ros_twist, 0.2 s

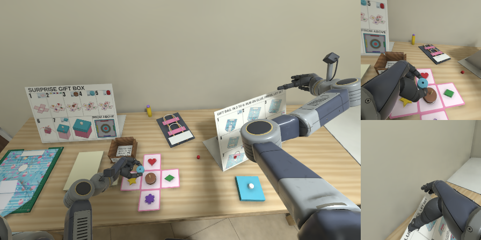R 711 -425 1093, 62 54 -57, 65 -76 0, 96, tips 15 -12 123, 21 106 124, 4 106 125, -13 107 122, -28 104 102. L 410 194 840, 18 -68 -71, -97 -25 -1, 14, tips 15 -27 124, 15 -66 125, 7 -45 63, -10 -43 55, -22 -41 50. Base. Camera 113 4 1471, 69 4 -73, 5 -100 0

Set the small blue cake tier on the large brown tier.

right_twist: {linear: {x: 0.000, y: 0.000, z: 0.000}, angular: {x: 0.00, y: 0.00, z: 0.00}}
right_gripper: {position: 0.096}
right_thumb: {thumb_x: 0.000, thumb_y: 0.000, thumb_z: 0.000}
right_index: {index_x: 0.000, index_y: 0.000, index_z: 0.000}
right_middle: {middle_x: 0.000, middle_y: 0.000, middle_z: 0.000}
right_ring: {ring_x: 0.000, ring_y: 0.000, ring_z: 0.000}
right_little: {little_x: 0.000, little_y: 0.000, little_z: 0.000}
left_twist: {linear: {x: -0.055, y: -0.009, z: -0.011}, angular: {x: 0.03, y: -0.03, z: -0.15}}
left_gripper: {position: 0.000}
left_thumb: {thumb_x: 0.000, thumb_y: 0.000, thumb_z: 0.000}
left_index: {index_x: 0.000, index_y: 0.000, index_z: 0.000}
left_middle: {middle_x: 0.000, middle_y: 0.000, middle_z: 0.000}
left_ring: {ring_x: 0.000, ring_y: 0.000, ring_z: 0.000}
left_little: {little_x: 0.000, little_y: 0.000, little_z: 0.000}
cmd_vel: {linear: {x: 0.000, y: 0.000}, angular: {z: 0.00}}
